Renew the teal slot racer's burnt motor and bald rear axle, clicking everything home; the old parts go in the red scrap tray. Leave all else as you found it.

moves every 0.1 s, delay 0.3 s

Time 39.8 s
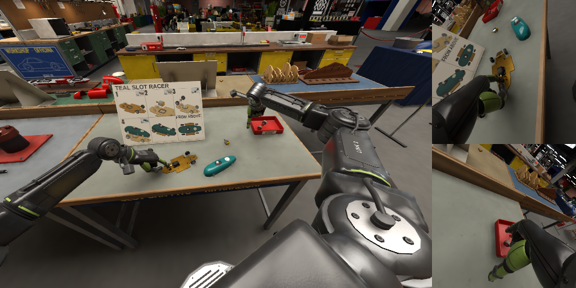C543 R544605411500600500537500593068t515490624i515602625m506544574r490541565l478540557e588556332 L434623343493600494433491426000t533422594i530386619m506459564r490462558l478462554e395571260 E470543

R455500473500486500500l500499501 Li498507503
R455500472500486501500e489500506 Li498509504
R454500471499486501500 Li497510504
R455499472499485500500 Li497509504
R455500473500485500500 Li497509504
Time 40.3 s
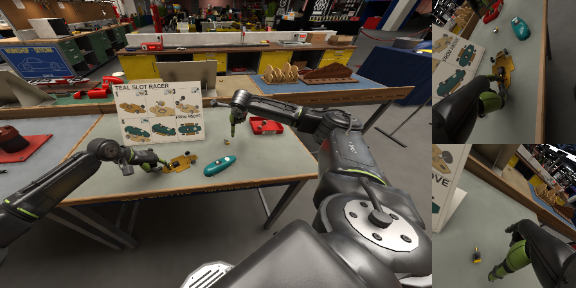C543 R519605396500600500511500599068t515490624i515602625m506544574r490540566l479539559e584558334 L434623343493600495433492426000t533422594i530386619m506459564r490462558l478462554e395572259 E470543

R455500472500486500500 Li497510504
R456500472500486500500 Li497512504
R455500473500486500500e474499509 Li497513504
R455500473500486500500e473500508
R455499472500486500500e471502507 Li497513505
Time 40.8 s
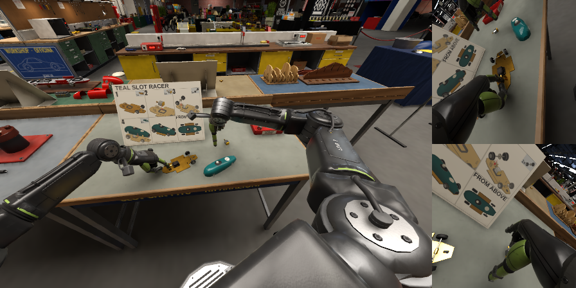C543 R497605382500600500486500599068t515490624i515602625m506544574r490540566l479539560e576560338 L434623343494600495433492426000t533422594i529386620m506459564r490462558l478462554e395572260 E470543

R455499472500486500500
R456500472500486500500 Li497514505
R460502475500488500500
R465506478499491500500
R475511484499495501500
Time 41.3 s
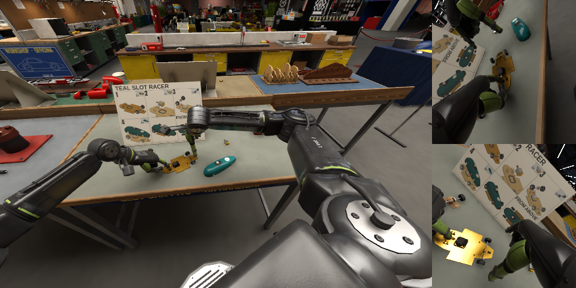C543 R473606367500600500460500592068t515490624i515602625m506544574r490540566l479539560e560561342 L434624343494600495433492426000t533422594i529388620m506459564r490462558l478462554e395572260 E470543

R485513490500498501500e486506499 Li497515505
R492509495e493501500
R497504499e497500500 Li497516505
hold
hold
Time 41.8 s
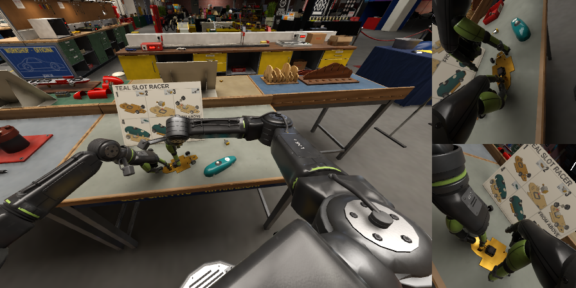C543 R457610356500600500448500585068t515490624i515602625m506544574r490540566l479539560e547564342 L434624343494600495433492426000t533422594i529387621m506459564r490462558l478462554e395572260 E470543

hold
Li497516504
hold
R501500501 Li497517504
Li497518505
hold
Li497518505
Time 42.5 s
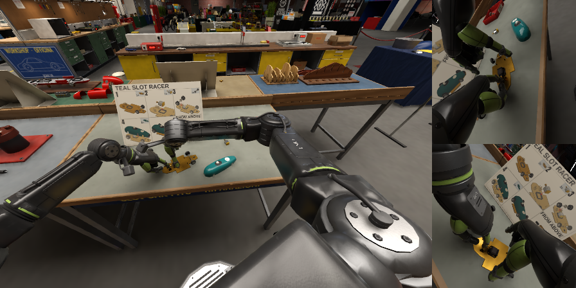C543 R456611356500600500448500585068t515490624i515602625m506544574r490540566l479539560e546564342 L434623344494600495433492426000t533422594i529388620m506459564r490462558l478462554e395572260 E470543

hold
R500500500t500506501i500496501 Li497519505
R500506500t500514501i500488501
R500513500i500490500
R499516500t500509500i500493499 Li497520506
R499515501t500509499i500493499
R500513500t500510500i500490500
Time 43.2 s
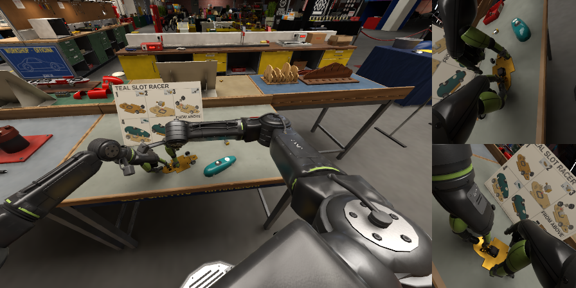C543 R456613356500600500448500585053t515500625i515592627m506544574r490540566l479539560e546565342 L434623344494600495433492426000t533422594i529389620m506459564r490462558l478462554e395572260 E470543

R500511500t500510500i500489500 Li496520505
R500509500t500505500
R500507500t500507499i500493499m500500499l500500499
Rt499500500i500496500m500499500l501500500
Rt500503500m500500501
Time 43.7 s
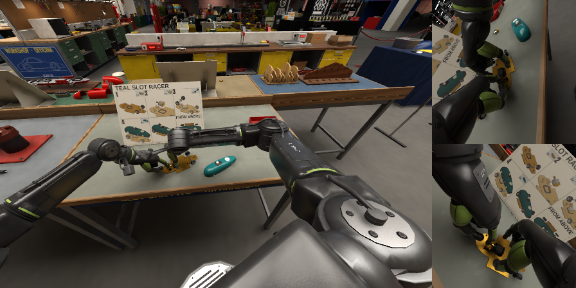C543 R456621356500600500448500585032t515515625i515578626m506544574r490540566l479539560e546569341 L434623344494600495433493426000t533422594i529389621m506459564r490462558l478462554e395572260 E470543

Rt500506499i500493499m501500500
Rt502520496i502481495m500500497r500500498l500501498
Rt500502500i500497500m500501500r499500500l499500500
Rt500498501i499503501m500500501r500500501l500500501 Li497520504
Rt499498502i499507502m500500502
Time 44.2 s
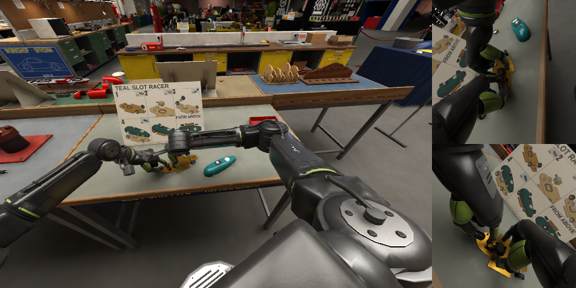C543 R456622357500600500448500585014t515526623i516565624m507543573r490540565l479539559e546570341 L435623344494600495433493426000t533422594i528390621m506459564r490462558l478462554e395572260 E470543

hold
Rt500505500 Li497520505
Rt500506500
Rt500505500
Rt500504500
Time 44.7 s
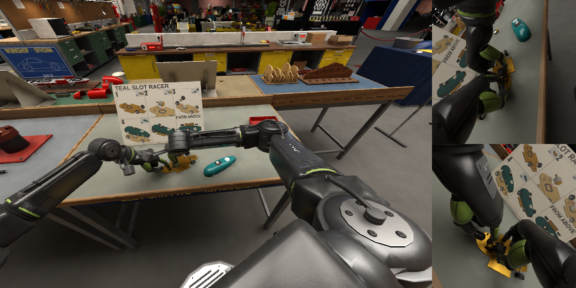C543 R456622356500600500448500585014t515528624i515570625m506543574r490540566l479539560e546570341 L435623344494600495433493426000t533422594i529390621m506459564r490462558l478462554e395572260 E470543

Rt500506498i500493499m500500499r500500499
R499500500t502519493i502480494m500500497r500500497l500500498 Li497521505
Rt503529487i504471489
Rt504530486i505473488m500500497r500500497l501500497
Rm500500497r500500497
R499498500m500500497r500500497l501501497
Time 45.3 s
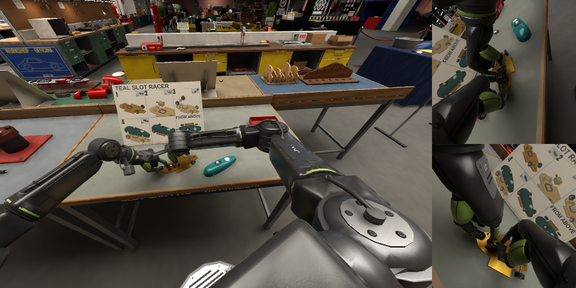C543 R456622356500600500448500585004t515534624i515564624m506544572r490540564l479539559e546570341 L434623344494600495433492426000t533422594i528390621m506459564r490462558l478462554e395572260 E470543

R499496501i505473488m500500497r500500497
R499494501m500500497r500500497l500500498
R499494501m500500497r500501497l500500498
R500494500
R500493499i503472488m500500497l500501498
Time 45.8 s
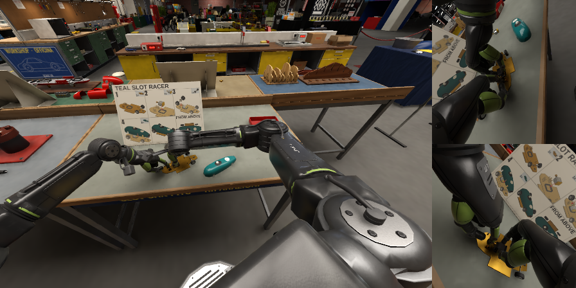C543 R456621356500600500448500585003t515535623i516564624m507544568r491540560l479540555e546570341 L435623344494600495433492426000t533422594i529390621m506459564r490462558l478462554e395572260 E470543

R500491499m500501498r499501499
R500489499 Li497521506
R500492499
Rt504528487m500501499r500501499l500501499
Li498520505
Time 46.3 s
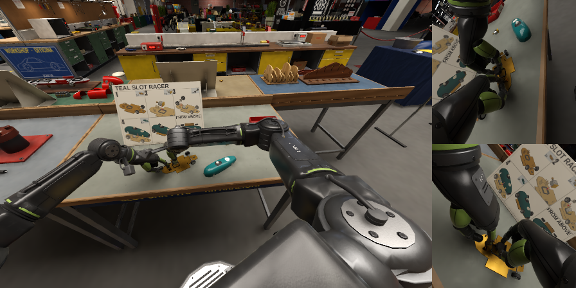C543 R456618356500600500448500585003t515536623i517564625m507544564r490541557l479541552e546568341 L435623344494600495433493426000t533422594i529390621m506459564r490462558l478462554e395572260 E470543

hold
R500498500
R504487503
R511475506e510485503 Li497519504
R525477513500504500500e522485502
R538486520500508500500e532491499 L496516494
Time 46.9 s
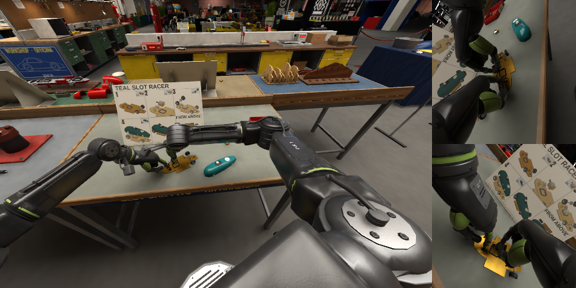C543 R456616356500600500448500585004t515536623i517564625m507545563r490542556l478542551e546567341 L434623344494600495433493426000t533422594i529390622m506459564r490462558l478462554e395572260 E470543

R545494524500511500500e536494497 L497511495495500505500i497521504
R546499524499513500500 L498506496497500503500
R546500524499513499500 L498500497499500502500
R546499523500513499500 L498494497500500501500
R546499522501513500500 L497482497500499501500e497487502
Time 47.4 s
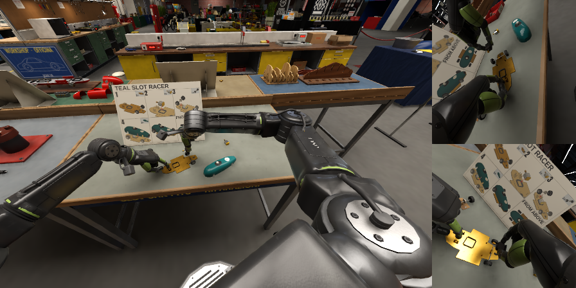C543 R476607367500600500462500592004t515536623i517564625m507545563r490542556l478542551e563561340 L435623343495600496433493426000t533422594i528393622m506459564r490462558l478462554e395572259 E470543

R546499522501513500500 L496470497500496501500i500497500
R547499523500513500500 L488471496500490501500i502488499
R547500524500513499500e523494490 L480481495500485500500i502486498
R546500524500513499500t505528487r500501499e521493490 L476487495501482499500i502489497
R545499524500513500500 L475488495502481499500i501492497
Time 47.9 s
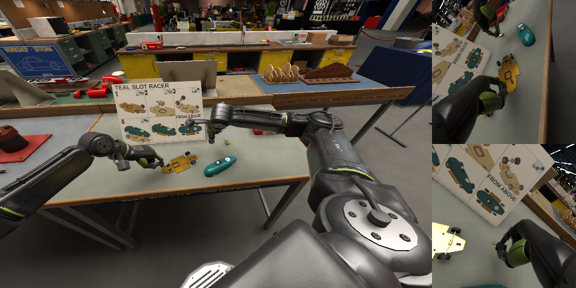C543 R502608380500600500485500599004t515536623i517564625m507545563r490542556l478542551e581560334 L432613342495600496439494421000t533422594i527403625m506459564r490462558l478462554e392566256 E470543

R546499523500513500500 L475488495501482500500
R547499523501513500500 L476488495501482500500
R547499523501513500500 L476488495502481499500
R546499524500513499500 L476488494502481499500
R545500524500512499500 L475488494501482500500
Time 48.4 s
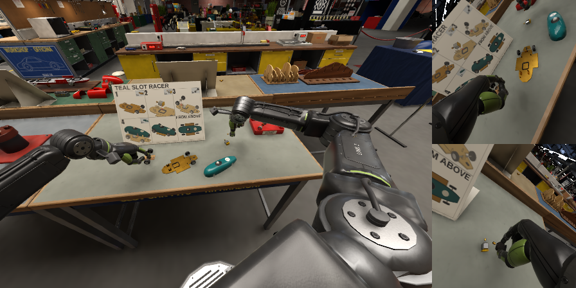C543 R525608393500600499507501600004t516536623i517564625m507545563r490543555l478542551e590558330 L421608340497600496466496406000t533422594i529391622m506459564r490462558l478462554e387563250 E470543

R546500523501513500500 L476488495501482500500
R546499523501513500500e504497497 L477489495501482499500
R546498523501513500500e501496500 L479490495502484499500
R546498523500513500500 L483491496501487500500e497494496
R546499523500513499500 L488494496501491500500
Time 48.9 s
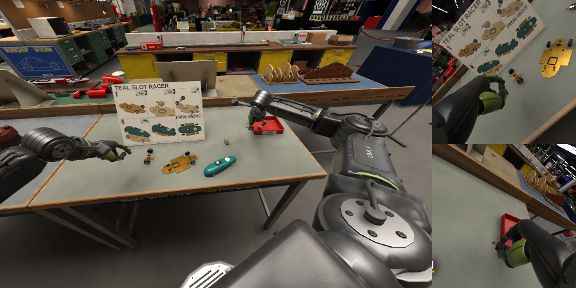C543 R551609406500600500531500595004t516536623i517564625m507545563r490543555l478542551e596557326 L407602338499600499501499400000t533422594i529390621m506459564r490462558l478462554e382561244 E470543

R542499522501512499500 L493495498501495500500
R538500519501510500500 L496499498500497500500
R530499515501508500500
R522499510501507499500 L499499498
R512498505
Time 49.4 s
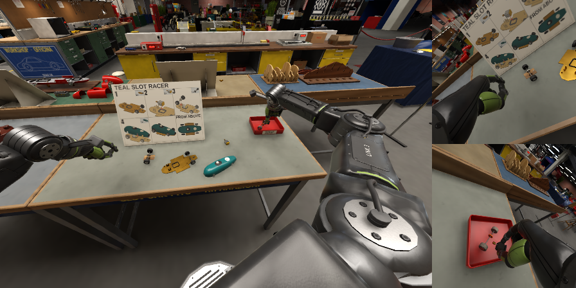C543 R575609419500600499553500585004t516536623i517564625m507545563r490543555l478542551e594556327 L401598337500600500519500402000t533422594i529390621m506459564r490462558l478462554e380558241 E470543

R505498501t506528487
hold
R500498499500501500500
hold
hold
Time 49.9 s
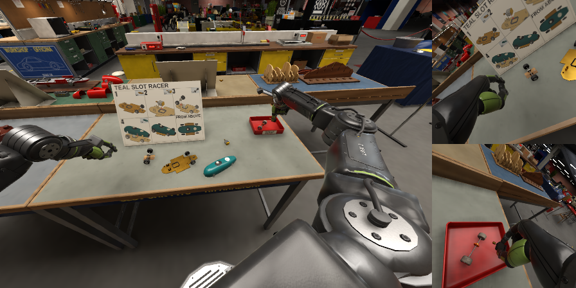C543 R584609424500600500559500581004t517536623i517564624m507545563r490543555l478542551e591557329 L400598337500600500520500402000t533422594i529390621m506459564r490462558l478462554e380558240 E470543

hold
hold
R499498498
R498497497t502528487
hold
hold
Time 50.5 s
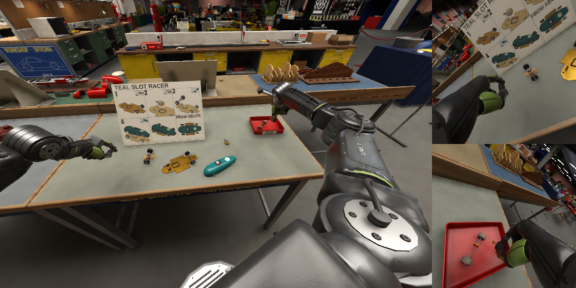C543 R584609424500600500560500580004t518535623i517564624m507545563r490543555l478542551e591557329 L400598337500600500520500402000t533422594i529390621m506459564r490462558l478462554e380558240 E470543

hold
R499507498
R497516498
R497518499
R497516499
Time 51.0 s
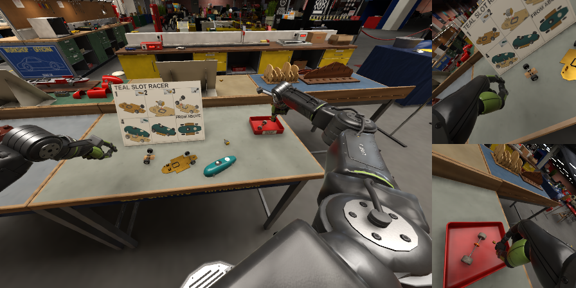C543 R583609423500600500560500580004t518535623i517564624m507545563r490543555l478542551e591557329 L400598337500600500520500402000t533422594i529390621m506459564r490462558l478462554e380558241 E470543

R497514498
R498512498500499500500
R500509498
R500506498
hold
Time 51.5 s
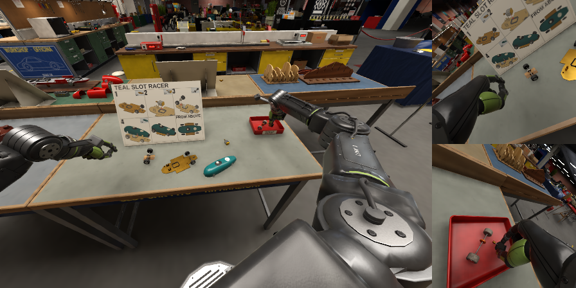C543 R582618423500600500560500580004t518535623i517564624m507545563r490543555l478542551e590560329 L400598337500600500520500402000t533422594i529390621m506459564r490462558l478462554e380558240 E470543

hold
R500498499
hold
Rt501521491i502478491
Rt500507498i500492498
Rt500499500i501501500
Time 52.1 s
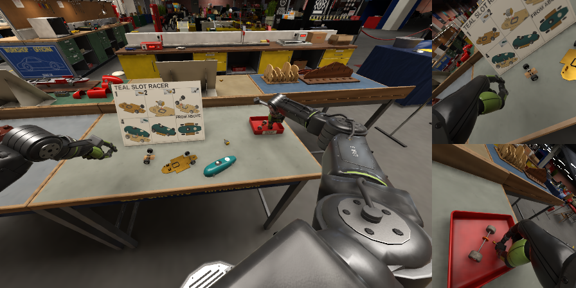C543 R582622423500600500559500581004t518535623i517564624m507545563r490543555l478542551e589561329 L400598337500600500520500402000t533422594i529390621m506459564r490462558l478462554e380558241 E470543

Rt500497500i501503500
Rt500496500i501505500
Rt499482500i500515501m500499505r500498504l500498504
Ri499512501m500498507r500499503l500499503
Rt498489500i499505500m500498507r500498506l501498506
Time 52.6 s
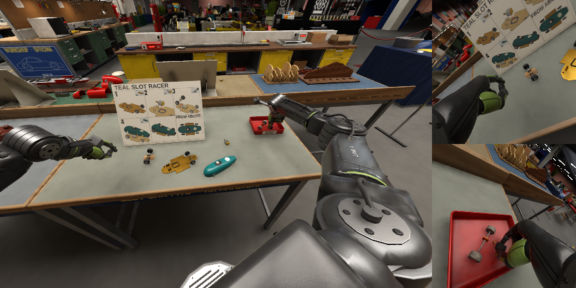C543 R582622423500600500559500581008t517533624i516566625m507545562r490543555l478542551e589561329 L400598337500600500520500402000t533422594i529390621m506459564r490462558l478462554e380558241 E470543

Rm500500506r500499504
Rm500500505l500500503
Rr500500502l500500502
Rr500500502l500500502
R499495498r500500502
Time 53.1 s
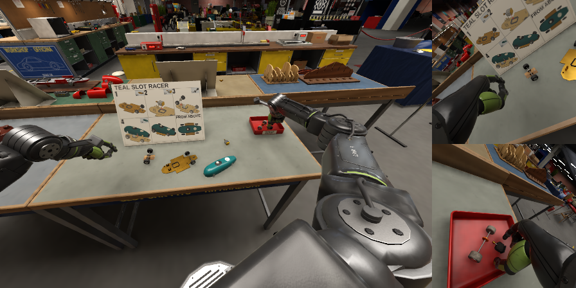C543 R582622423500600500559500581029t515516624i516577625m507543572r490540562l479539557e589561329 L400598337500600500520500402000t533422594i529390621m506459564r490462558l478462554e380558241 E470543

R497483497r500500502
R495471496e504488498
R486464491501501501500r500500501
R476464486501503501500
R466476481502506502500
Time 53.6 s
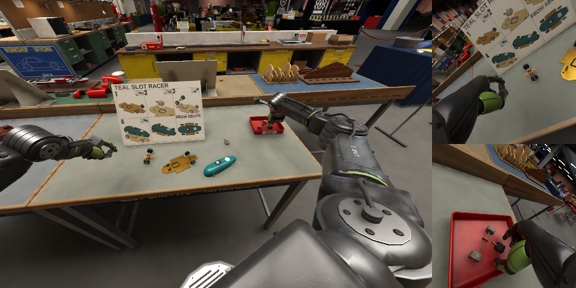C543 R581617423500600500559500581029t515516624i516577625m507543574r490540565l478539559e590559329 L400598337500600500520500402000t533422594i529390621m506459564r490462558l478462554e380558240 E470543

R459490477503508503500
R456498475503509503500
R455499475502510503500
R455499476502510503500e486501509
R455500475503510503500
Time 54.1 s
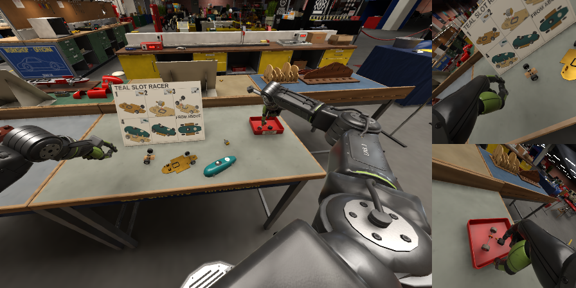C543 R567606416497600504565499576029t515516624i516577625m507543574r490540566l479539559e593556328 L400598337500600500520500402000t533422594i529390621m506459564r490462558l478462554e380558241 E470543

R455500475503510503500
R455499475503510504500
R455499475503510504500
R456500476503509503500
R461504479502507502500e472506511
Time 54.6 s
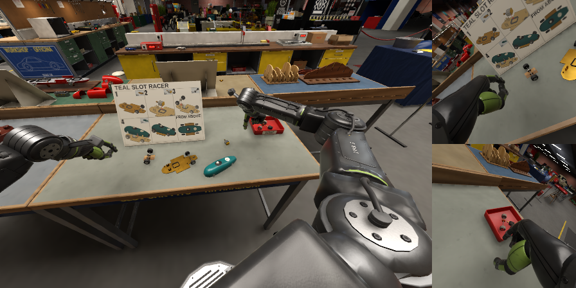C543 R541606402493599512580498561029t515516624i516577625m507543574r490540566l479539559e584559333 L400598337500600500520500402000t533422594i529390621m506459564r490462558l478462554e380558241 E470543

R468508482501506502500
R477511487501503501500
R486513491
R494509495
R497503497
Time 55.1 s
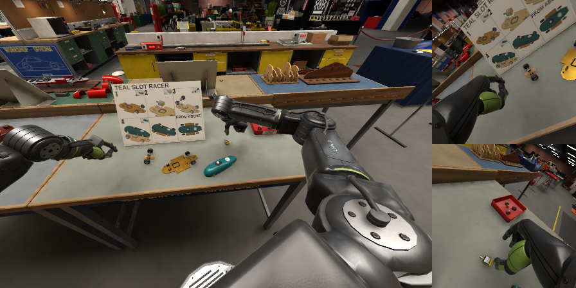C543 R522608392490598518587500549029t515516624i516577625m507543574r490540566l479539559e573562337 L401598337500600500520500402000t533422594i529390621m506459564r490462558l478462554e381558241 E470543

hold
hold
hold
hold
R501499499
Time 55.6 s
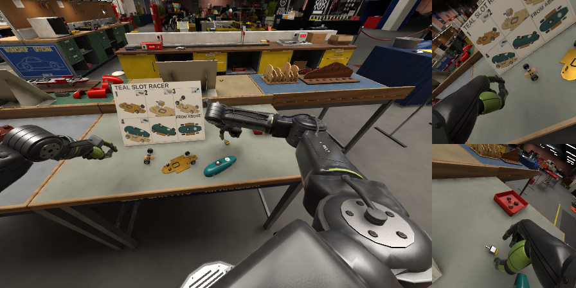C543 R517612390490598518587500549029t515516624i516577625m507543574r490540566l479539559e570564338 L400598337500600500520500402000t533422594i529390621m506459564r490462558l478462554e381558241 E470543

R502499500
hold
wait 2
R499502503500503500500t500503500i500498500
R498506507500505501500t501514498i501487498m500500498r500500498l500500499
R498511506t500505500i500496500m499500500r499500500l501500500
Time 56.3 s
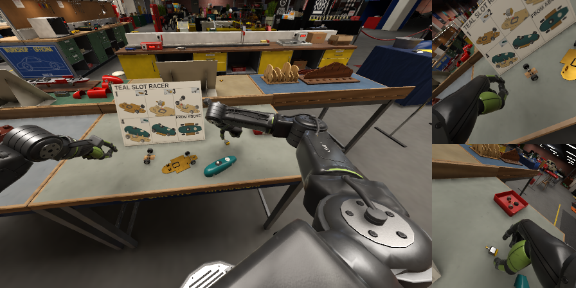C543 R518612390490598518587500549029t515516624i516577625m507543574r490540566l479539559e570564338 L400598337500600500520500402000t533422594i529390621m506459564r490462558l478462554e381558241 E470543

R499515502500502500500t501515497i501486497m500500498r500500499l501500498
R500516500t499495501i499505501m500500501r500500501l500500501
R500514500r500500501
R500511500
R500508499t500496501
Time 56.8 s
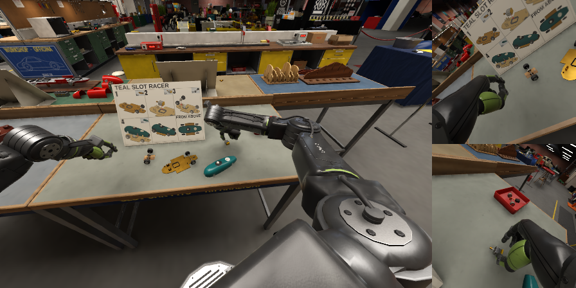C543 R517618393491598518590500544010t516529622i516565623m506543573r490540565l479539558e567567338 L401598337500600500520500402000t533422594i529390621m506459564r490462558l478462554e381558241 E470543

R500503499
R500500499
hold
hold
Rt500507500i500496500
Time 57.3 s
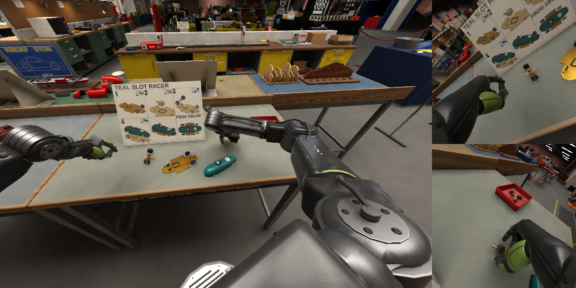C543 R517623393491598518590500544025t515519625i515574625m506543574r490540566l478539560e567569338 L400598337500600500520500402000t533422594i529390621m506459564r490462558l478462554e381558241 E470543

hold
Rt500506500i500496500
Rt500505500i500496500
Rt500505500i500496500
Rt500505500i500496500
Rt500505500i500495500
Rt500505500i500495500
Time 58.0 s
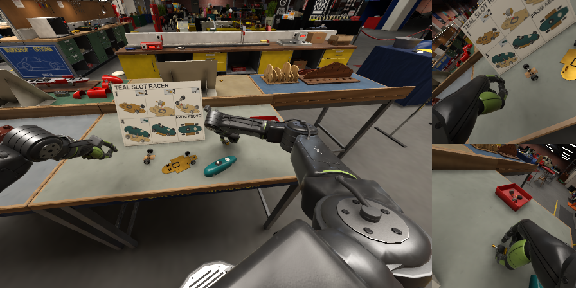C543 R517623393491598518590500544013t515528625i515569625m506543574r490540566l478539560e567569338 L400598337500600500520500402000t533422594i529390621m506459564r490462558l478462554e381558241 E470543

Rt500505500i500495500
Rt500506498i500495498
Rt501516494i502485495m500500497r500500498l501500498
Rt502525489i504476490r500500497
R498491498t503526489i505475490m500500497r500500497l501500497
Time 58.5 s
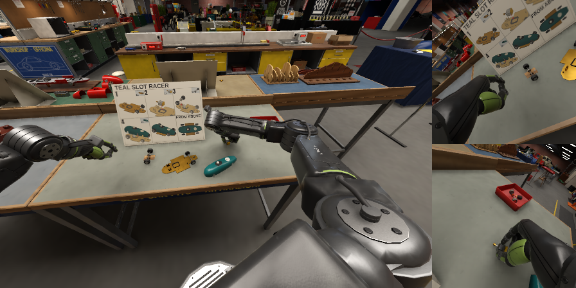C543 R517623393491598518590500544006t515532625i515564626m506543574r490540566l478539560e567569338 L400598337500600500520500402000t533422594i529390621m506459564r490462558l478462554e381558241 E470543

R496476496i505474489m500500497r500500497e498489503
R489465492500497500500i502473489m500500497r500500497l501500497e497485504
R480462486500491500500t507523491m500500497r500500497e496485504
R471471481500482500500t508524490i504474489m500500497r500500497l500500498
R467485478500474500500m500500497r500501497l500500498
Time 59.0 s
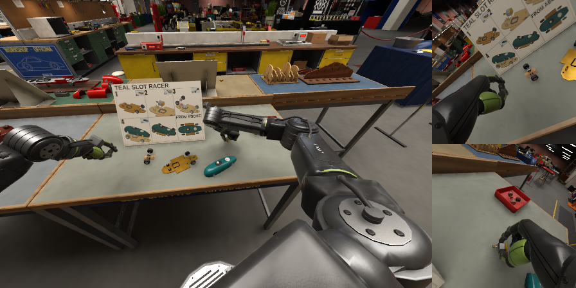C543 R516616392490598518590500544003t511536623i518564625m506543569r490540562l479539556e566567338 L400598337500600500520500402000t533422594i529390621m506459564r490462558l478462554e381558241 E470543

R465496477500468500500
R465499477501467500500t506525490i496474489m500500497r500501498l500501498
R466499478500467500500t509524490i494475488m500501498e501498500
R465499478500467500500t512524490r500501499e502498500
R465499478500467501500i501475489m500501499l500501499e500499500
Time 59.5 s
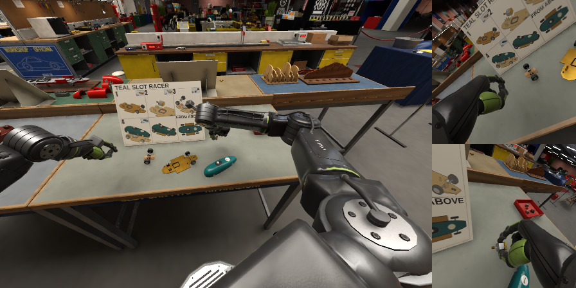C543 R499607382484598513562500578001t512536623i526561625m507544565r490541558l479539553e566563339 L401598337500600500520500402000t533422594i529390621m506459564r490462558l478462554e381558241 E470543

R465499477500467501500e497498501
R465498477500467500500t504526489i499474488r499501499l500501499
R464498477500467500500i495473487
R464499478500467501500
R465500479500467501500t508526489i500474488r500501500
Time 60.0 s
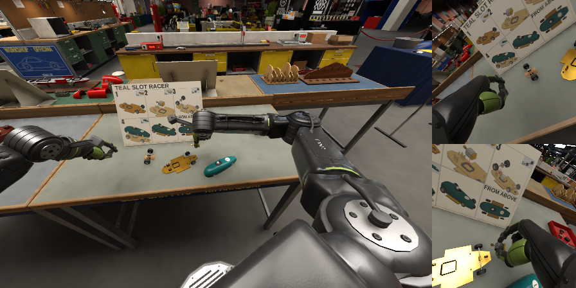C543 R479607370480598501505500600004t517535624i526562626m507545563r490542557l478541551e566562340 L400598337500600500520500402000t533422594i529390621m506459564r490462558l478462554e381558241 E470543

R468505480500474501500t506526489i503476490
R473514483500485501500e482505502
R481520487500493501500t498525490
R490519494
R498514497t496525490
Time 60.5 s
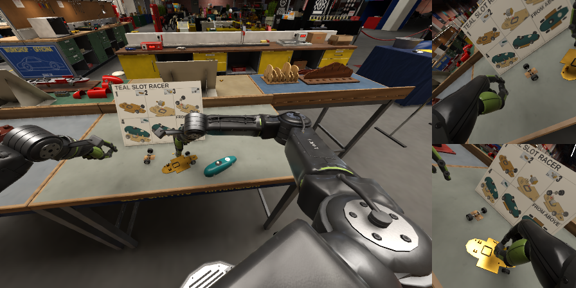C543 R460610357483598489450501587004t524535624i515562625m507545563r490543556l478542551e558564341 L401598337500600500520500402000t533422594i529390621m506459564r490462558l478462554e381558241 E470543

R500506499500500500500
R501501499
hold
Rt497525489i505476490
hold
